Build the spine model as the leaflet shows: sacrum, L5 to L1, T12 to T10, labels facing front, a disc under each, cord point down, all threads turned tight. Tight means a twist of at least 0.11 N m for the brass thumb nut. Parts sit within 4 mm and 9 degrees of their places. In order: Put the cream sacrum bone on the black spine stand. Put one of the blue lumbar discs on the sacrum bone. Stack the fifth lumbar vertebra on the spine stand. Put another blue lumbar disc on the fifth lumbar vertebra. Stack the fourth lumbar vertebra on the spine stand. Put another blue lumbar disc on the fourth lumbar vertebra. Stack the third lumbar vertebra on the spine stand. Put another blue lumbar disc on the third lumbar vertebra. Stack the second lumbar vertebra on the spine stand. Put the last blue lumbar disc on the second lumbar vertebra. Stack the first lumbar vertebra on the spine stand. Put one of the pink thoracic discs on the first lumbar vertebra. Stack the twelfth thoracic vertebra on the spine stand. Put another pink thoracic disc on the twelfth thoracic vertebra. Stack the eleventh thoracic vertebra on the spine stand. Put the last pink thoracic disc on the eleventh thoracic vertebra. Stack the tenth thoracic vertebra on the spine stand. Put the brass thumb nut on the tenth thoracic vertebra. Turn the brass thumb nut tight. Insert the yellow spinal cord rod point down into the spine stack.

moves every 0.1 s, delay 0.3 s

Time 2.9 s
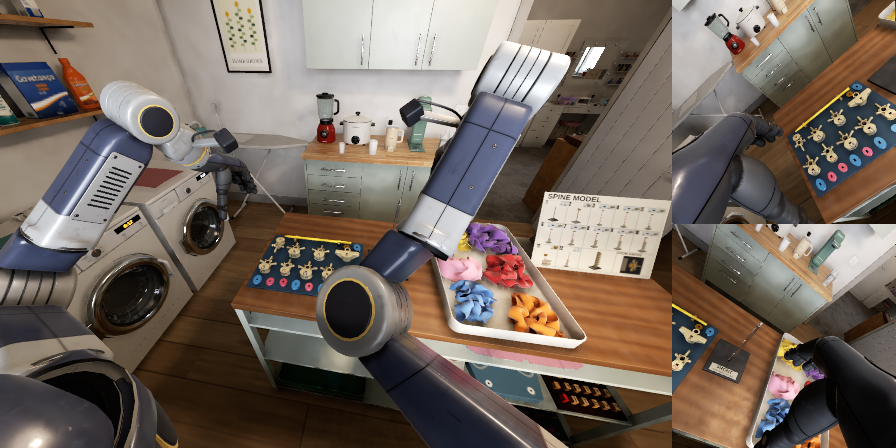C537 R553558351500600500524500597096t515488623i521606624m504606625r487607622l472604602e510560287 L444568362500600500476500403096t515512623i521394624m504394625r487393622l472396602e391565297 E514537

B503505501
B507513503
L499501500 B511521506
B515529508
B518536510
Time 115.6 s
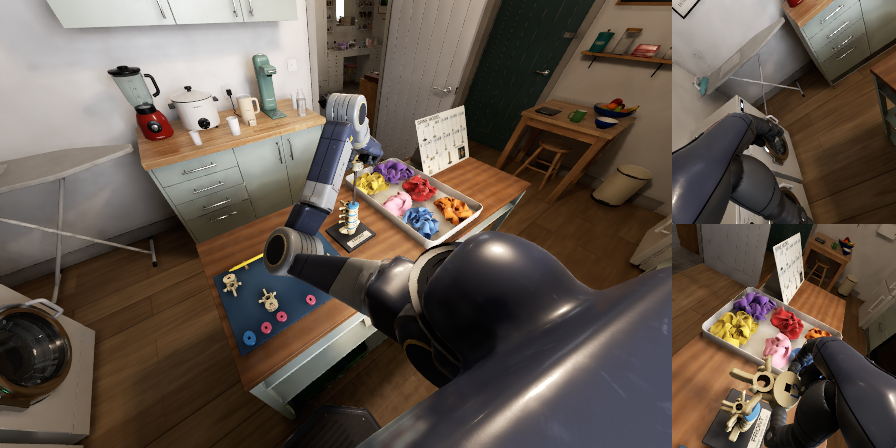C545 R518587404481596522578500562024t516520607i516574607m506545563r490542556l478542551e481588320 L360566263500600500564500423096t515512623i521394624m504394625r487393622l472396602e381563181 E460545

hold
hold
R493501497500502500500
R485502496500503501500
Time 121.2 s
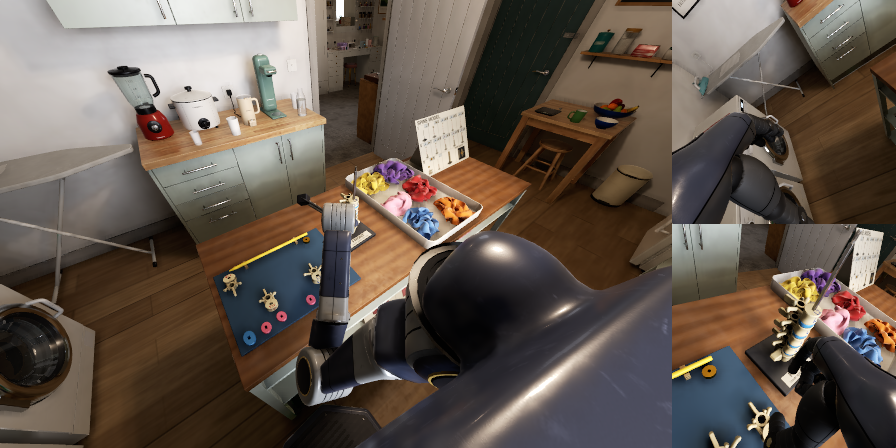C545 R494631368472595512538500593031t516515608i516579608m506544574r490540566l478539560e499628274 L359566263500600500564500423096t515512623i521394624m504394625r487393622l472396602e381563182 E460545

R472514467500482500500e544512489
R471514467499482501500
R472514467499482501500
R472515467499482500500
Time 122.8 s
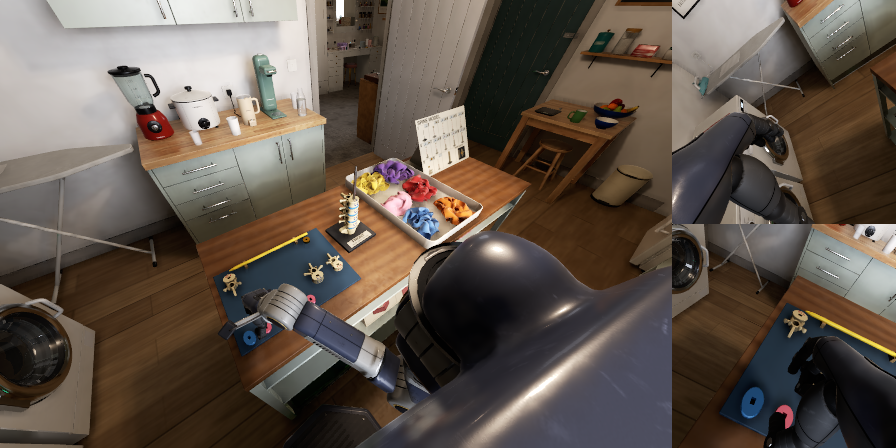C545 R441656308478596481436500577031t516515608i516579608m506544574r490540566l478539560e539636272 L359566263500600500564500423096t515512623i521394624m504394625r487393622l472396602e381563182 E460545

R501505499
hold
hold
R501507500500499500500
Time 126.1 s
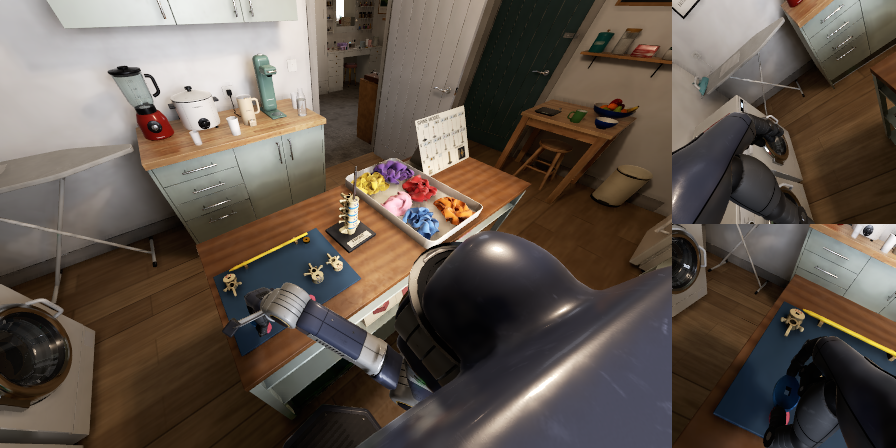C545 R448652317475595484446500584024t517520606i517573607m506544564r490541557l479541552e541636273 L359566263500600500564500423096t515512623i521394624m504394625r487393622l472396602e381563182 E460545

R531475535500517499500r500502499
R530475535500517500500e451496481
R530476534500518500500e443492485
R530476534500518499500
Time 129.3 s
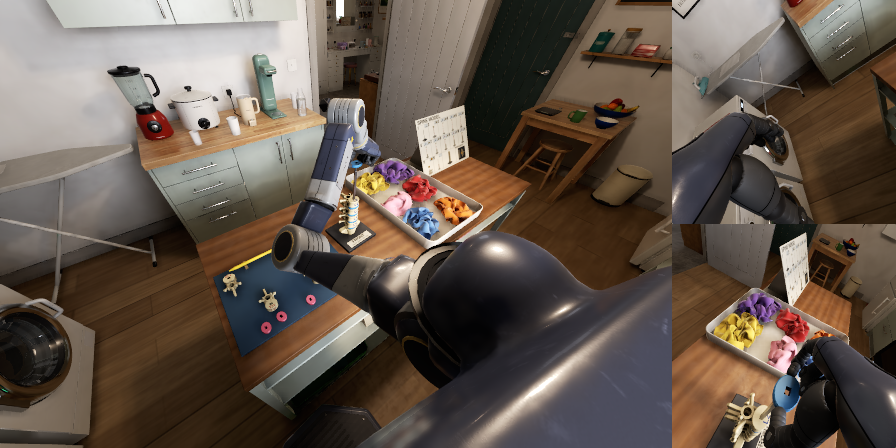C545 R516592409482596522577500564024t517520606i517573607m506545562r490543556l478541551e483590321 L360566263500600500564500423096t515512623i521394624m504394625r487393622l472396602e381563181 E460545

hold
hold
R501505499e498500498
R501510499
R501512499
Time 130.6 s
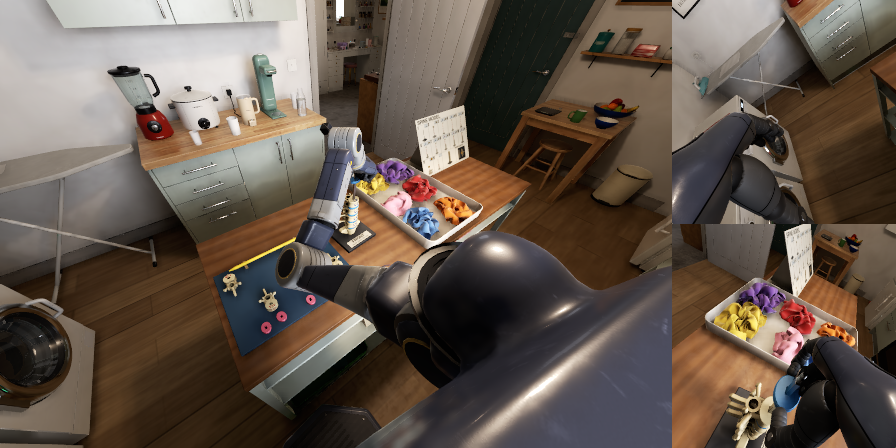C545 R516612409482596522577500564024t516520606i516573607m506545562r490543556l478541551e486603314 L360566263500600500564500423096t515512623i521394624m504394625r487393622l472396602e381563182 E460545

R501512499t500506499i501493498
Rt500502500i500498500
R501502499t500499500i500501500
Rt499498500i500502500
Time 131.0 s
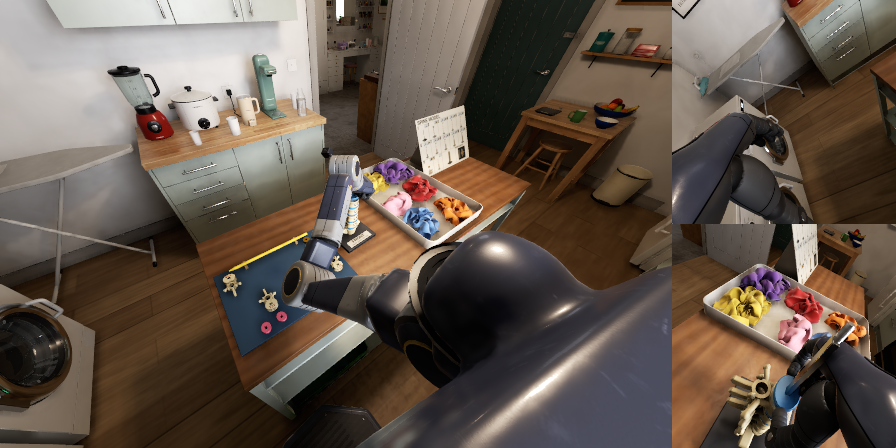C545 R516624409481596522577500564024t516520606i516573607m506545562r490543556l478541551e487607311 L360566263500600500564500423096t515512623i521394624m504394625r487393622l472396602e381563182 E460545

Rt499497500i500503500
Rt498496501i499504501
Rt500495502i499505502m500499505r500498504l500500503
Ri499503502m500498507r500499504l500499503
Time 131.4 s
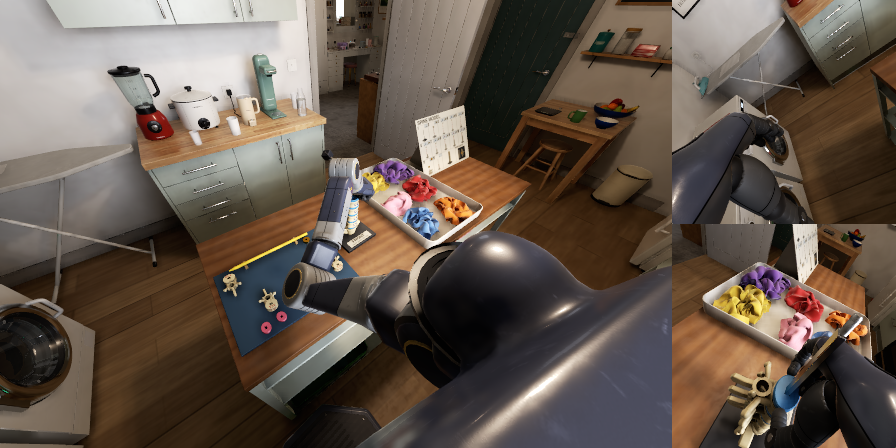C545 R516625409481596522577500564026t515519607i516575608m506545562r490543556l478541551e487608310 L360566263500600500564500423096t515512623i521394624m504394625r487393622l472396602e381563182 E460545

Rm500499509r500498507l501498506
Rt501500501m500500506l500499504
Rm500500505r500500504l500500503
Rr500500502l500500502
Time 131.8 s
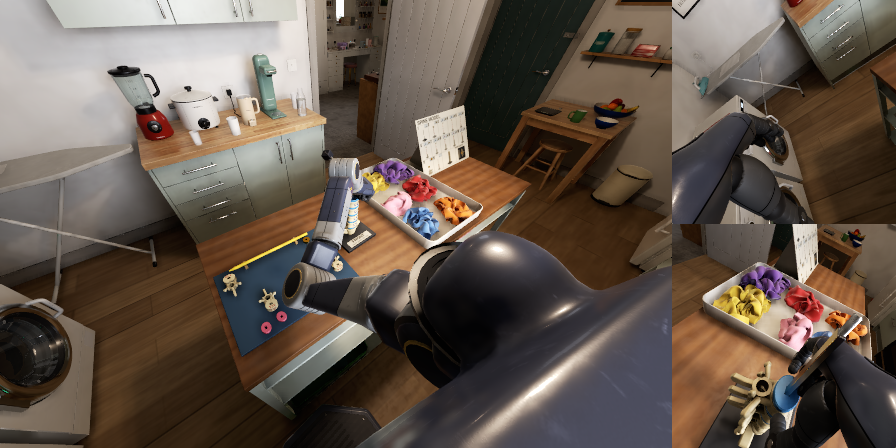C545 R516625409481596522577500564033t515513609i515580610m506543568r490542559l478541554e487608310 L360566263500600500564500423096t515512623i521394624m504394625r487393622l472396602e381563182 E460545

Rr500500502
R501499499
R502492497r500500502l500500501
R505484493t500501499i500499499
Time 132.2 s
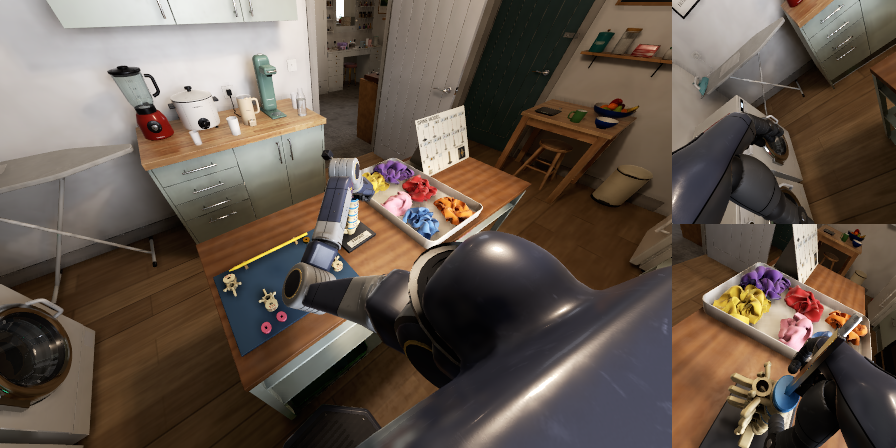C545 R516625409481596522577500564033t515514609i515580610m506543574r490541564l478540557e487607310 L360566263500600500564500423096t515512623i521394624m504394625r487393622l472396602e381563182 E460545

R511481480t500503500i501497499r500499500l501500501
R513484468t500502498i500498498r500499500
R500501463500502501500t500503499i500497499m500500499r500500499
R483520462500503500500t500500499i500501500m500501500r500500501
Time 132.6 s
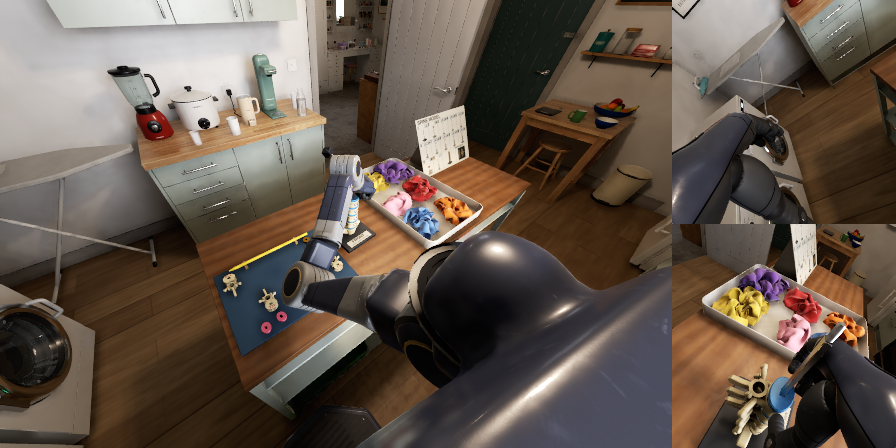C545 R518620406481596522577500564032t516514609i515579609m506543574r490541566l478540559e486607310 L360566263500600500564500423096t515512623i521394624m504394625r487393622l472396602e381563181 E460545

R474529463500503500500t500499499i500501499e501524454
R473530464499503500500m500500501
R473530465499503500500
R474530465499503500500
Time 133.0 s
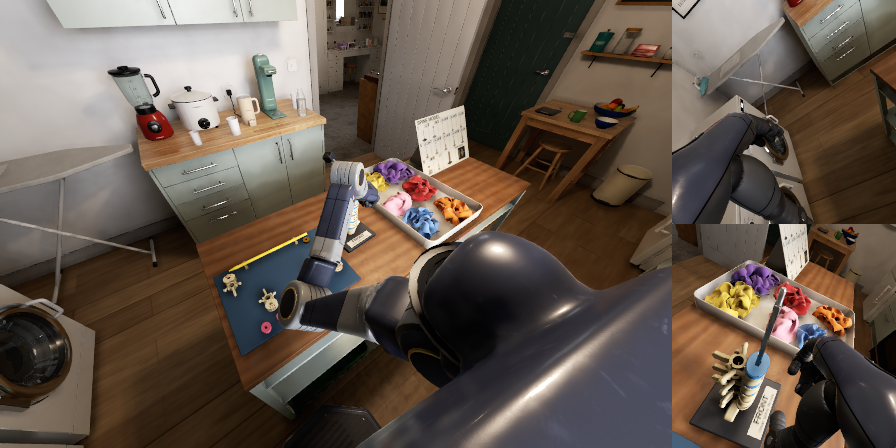C545 R516621393482595523579500562029t516517608i516577608m506543574r490540566l479540559e486613300 L359566263500600500564500423096t515512623i521394624m504394625r487393622l472396602e381563182 E460545

R474530465500504500500
R473530465500504500500
R472530465499503500500
R473530466499503500500
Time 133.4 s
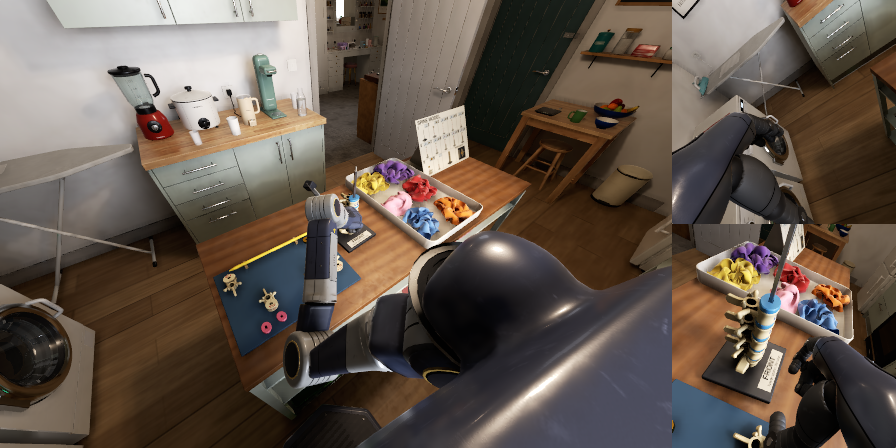C545 R504634378483596524581500558031t516515607i516578607m506543575r490540567l479540559e491623280 L359565263500600500564500423096t515512623i521394624m504394625r487393622l472396602e381563182 E460545

R475530468499503500500e520507479
R478531471499502501500e517505483
R486528481
R494522492499501500500
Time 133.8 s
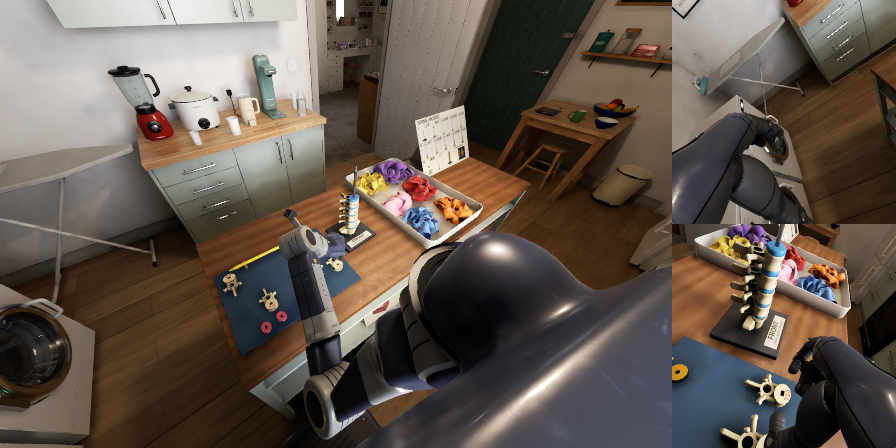C545 R492647363485595525584499554031t516515607i516578607m506543575r490540567l479540559e502629267 L359566263500600500564500423096t515512623i521394624m504394625r487393622l472396602e381563182 E460545

R499513498
hold
R501501499
hold
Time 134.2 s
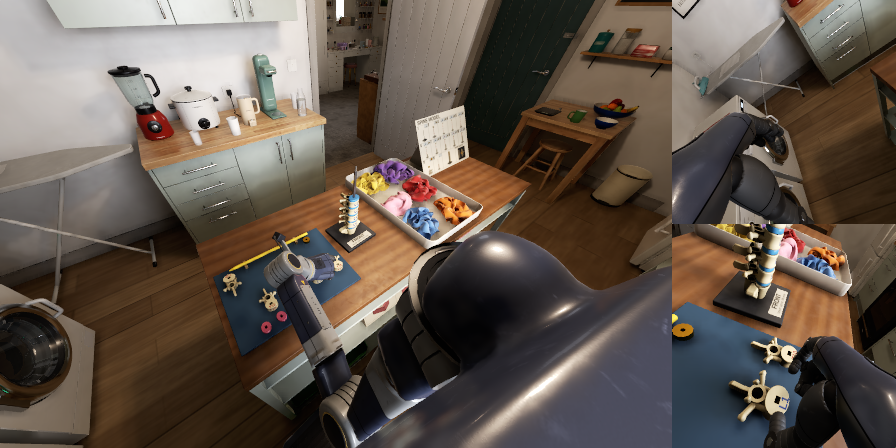C545 R485659354485596525586500551031t516515607i516578607m506543575r490540567l479540559e508631262 L359566263500600500564500423096t515512623i521394624m504394625r487393622l472396602e381563182 E460545

R501501500
R501507500
R501512500
R501516500
R501517500
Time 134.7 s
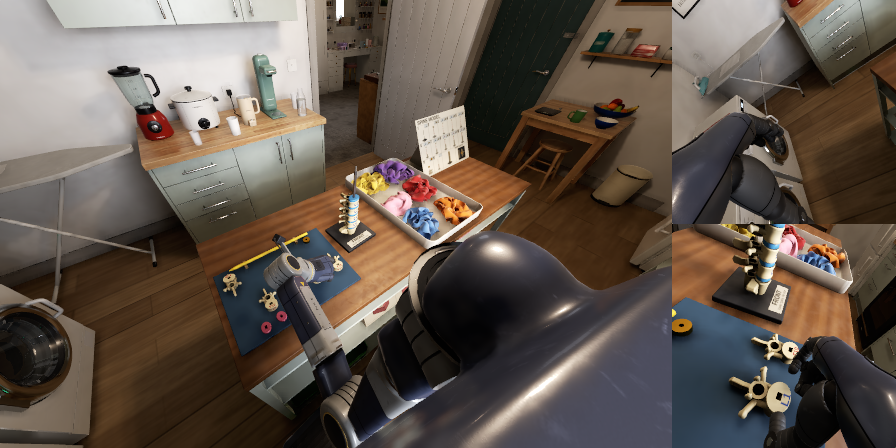C545 R485660354485596525586500551031t516515607i516578607m506543575r490540567l479540559e509631262 L359566263500600500564500423096t515512623i521394624m504394625r487393622l472396602e381563182 E460545

R501514500
R501509500
hold
R501502499
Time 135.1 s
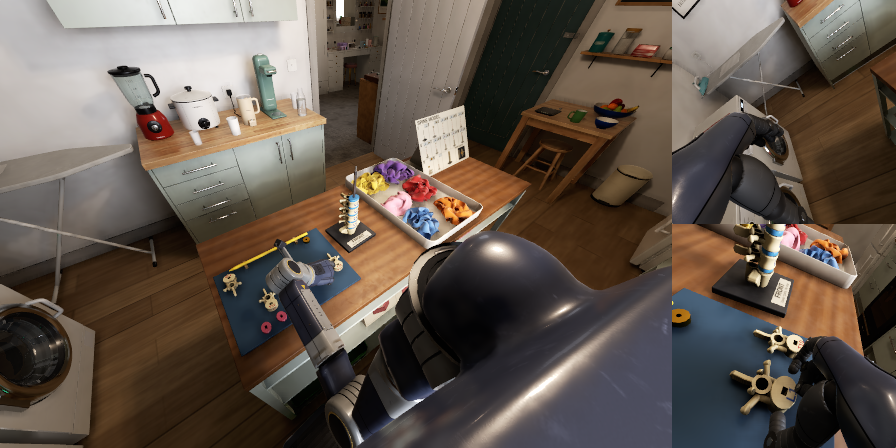C545 R485665354485596525586500551031t516515607i516578607m506543575r490540567l479540559e511632262 L359566263500600500564500423096t515512623i521394624m504394625r487393622l472396602e381563182 E460545

Rt501503499i501496500
Rt501509500i501492501
Rt500503500i500497500m500500499r500500499
Rt500505499i500496499m500500497r500500497l500500498
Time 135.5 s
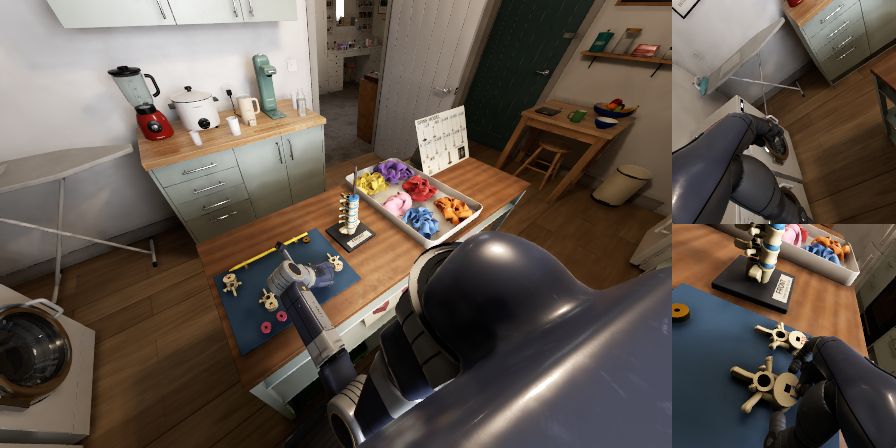C545 R485667354485596525586500551030t516515607i516578607m506543574r490540567l479540559e512632262 L359566263500600500564500423096t515512623i521394624m504394625r487393622l472396602e381563182 E460545

Rt501506498i501494497
Rm500500497r500500497l500500497
Rt500507498i501493498m500500497r500500497
R501501500m500500497r500500497l501500498
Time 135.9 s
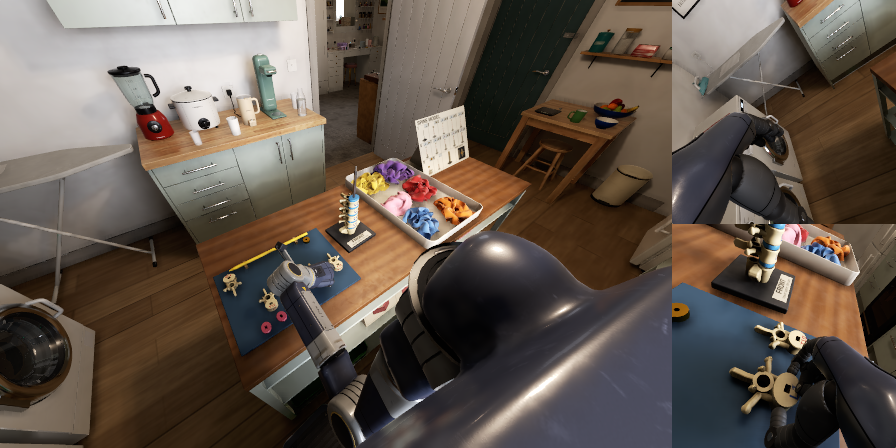C545 R485667354485596525586500551023t516520607i516574607m506543572r490540565l479540558e512632262 L359566263500600500564500423096t515512623i521394624m504394625r487393622l472396602e381563182 E460545

R501500500m500500497r500500497l501501498
R501496500i501493499m500500497r500500497l500501498
R501490500t501503500i501496500m500500497l500500498
R502481500r500501498l500500498
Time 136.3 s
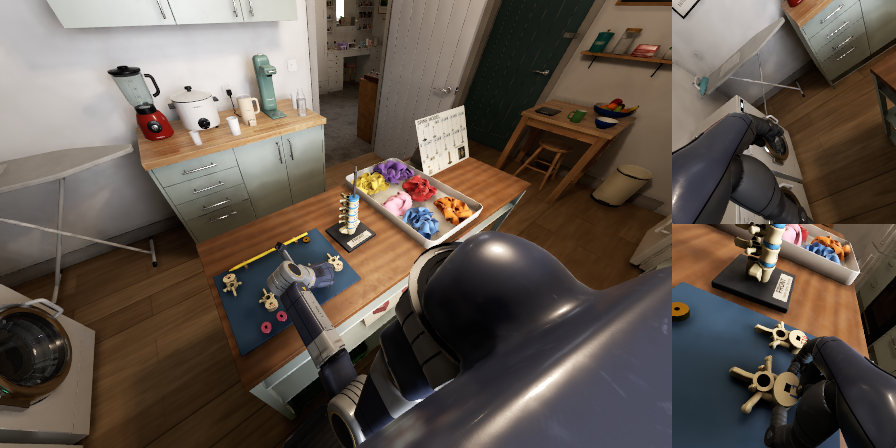C545 R485668354485596525586500551022t516521606i517573607m506543569r491540562l479540556e512632262 L359566263500600500564500423096t515512623i521394624m504394625r487393622l472396602e381563182 E460545

R504472502m500501498l500501498
R509463507500499500500t500503499i500496499m500501499
R515457512500498500500m500501500r499502499
R519455514500497500500
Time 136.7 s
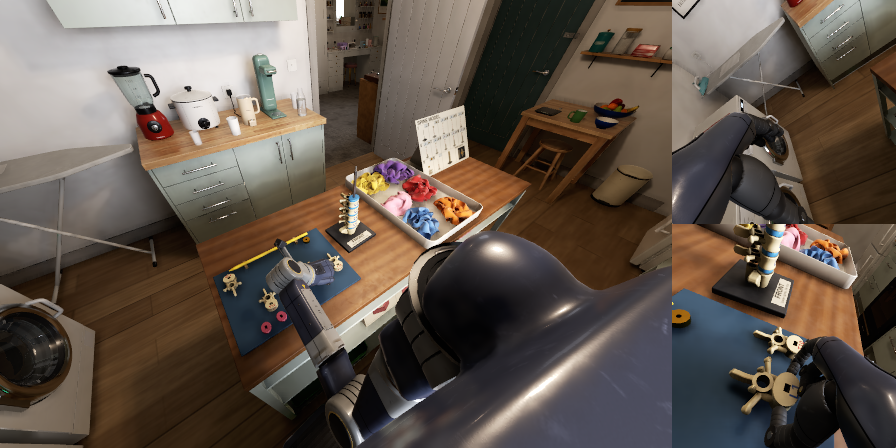C545 R485661354485596525586500551023t517521607i517573608m506543565r491540559l479540553e509631262 L359566263500600500564500423096t515512623i521394624m504394625r487393622l472396602e381563182 E460545

R520455515501497500500e473488512
R521455516501497500500
R521455516t500504499
R521456515500498500500t500505499i501495499m500500499
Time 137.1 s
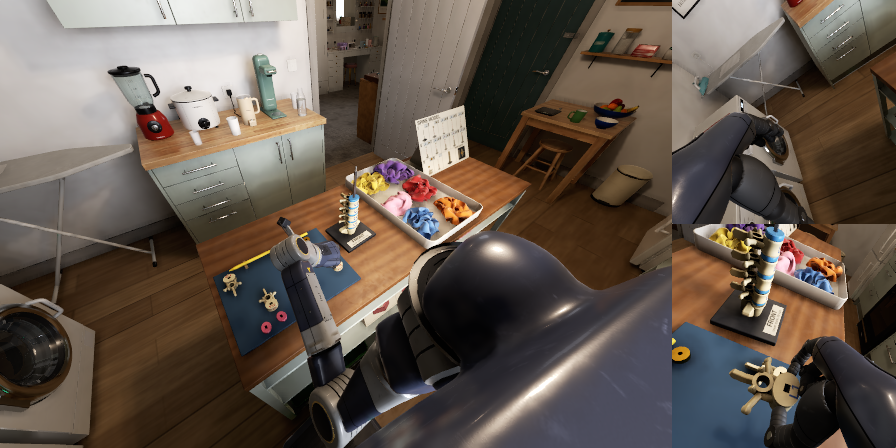C545 R490645359484596524584500554023t516521606i516573608m506545565r490542558l479541552e502629265 L359566263500600500564500423096t515512623i521394624m504394625r487393622l472396602e381563182 E460545

R521456516500497500500t500506499i501494498r500501499l500500499
R521456516501497500500i501493498m500500498
R521456516501497500500t501507498
R520457518t501508498i501492498r500500499
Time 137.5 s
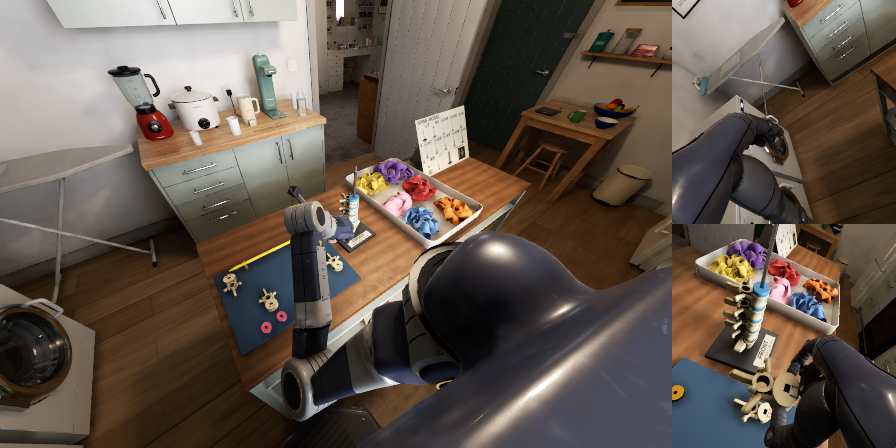C545 R499625366483596524582500557023t516521606i516573608m506545565r490542557l479541552e489622274 L359566263500600500564500423096t515512623i521394624m504394625r487393622l472396602e381563182 E460545

R521458521500498500500t501505499i501495499e482464541
R521462527500497500500i501496499
R521468533t500503499i500497499m500500501
R520476539501499500500t500504499i500496499
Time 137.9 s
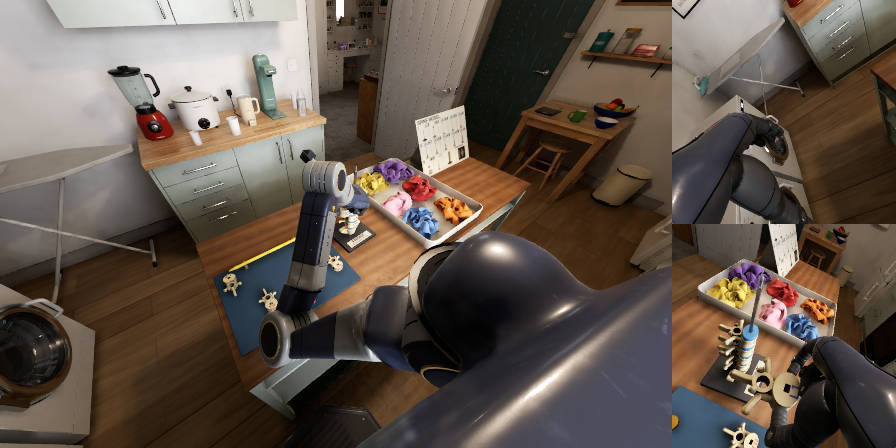C545 R509603375482596523580500560023t516521606i517573607m506545563r490543556l478541551e476605296 L359566263500600500564500423096t515512623i521394624m504394625r487393622l472396602e381563182 E460545

R518483544t500505499
R516491547t500506499i501494498
R514497545i501493498m500500499
R510500535t501507498
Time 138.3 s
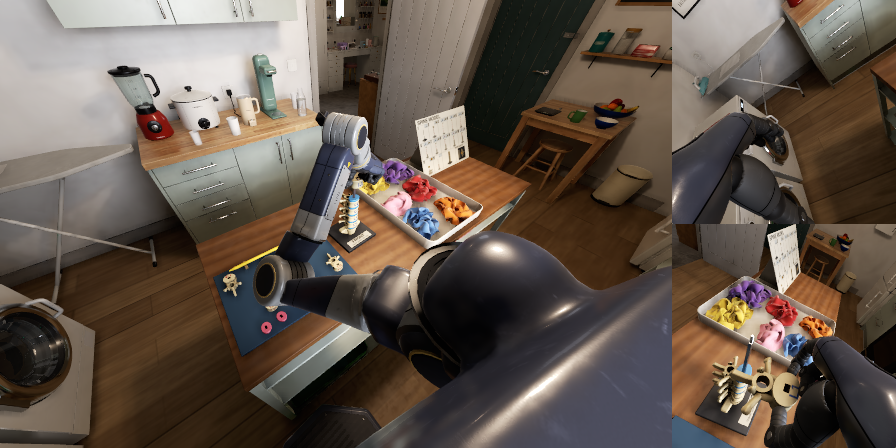C545 R517590388482596522578501562023t516521606i516573608m506545563r490543556l478541551e477594310 L360566263500600500564500423096t515512623i521394624m504394625r487393622l472396602e381563182 E460545

R506501524t501508498i501492498
R503501512t501509498
Rt501508498i501493498
Rt501507498i501494498
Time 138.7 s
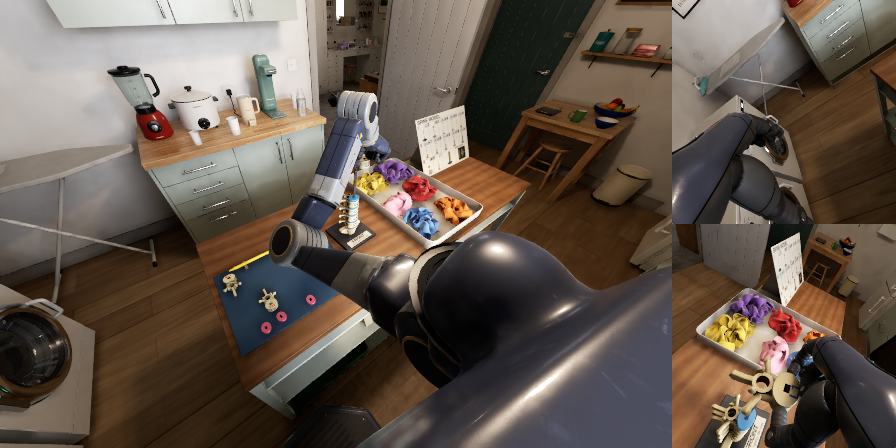C545 R522587406482596522578500563023t516521607i517573608m506545563r490543556l478541551e483586323 L360566263500600500564500423096t515512623i521394624m504394625r487393622l472396602e381563181 E460545

Rt501504499i501496499
Rm500500501
Rt500504499m500500502r500500501l500500501
R496501498
